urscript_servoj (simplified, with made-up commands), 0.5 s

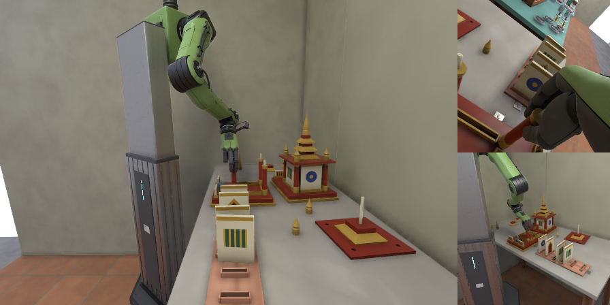R joints -49 26 117 -101 154, 28 -357 142, -3 -3 -100, -76 -65 4, 10, tips 15 35 124, 23 60 125, 6 60 125, -10 36 63. Torso joints 933. Base. Camera -572 -852 354, 74 64 -19, 65 -76 -3
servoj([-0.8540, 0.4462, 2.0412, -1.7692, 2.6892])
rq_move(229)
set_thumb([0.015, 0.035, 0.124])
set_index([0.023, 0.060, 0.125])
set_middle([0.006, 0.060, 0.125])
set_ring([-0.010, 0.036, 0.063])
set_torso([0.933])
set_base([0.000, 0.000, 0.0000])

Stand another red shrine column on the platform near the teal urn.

servoj([-0.8242, 0.4310, 1.9898, -1.7514, 2.6908])
rq_move(255)
set_thumb([0.017, 0.049, 0.119])
set_index([0.022, 0.053, 0.123])
set_middle([0.006, 0.053, 0.122])
set_base([0.000, 0.000, -0.0001])
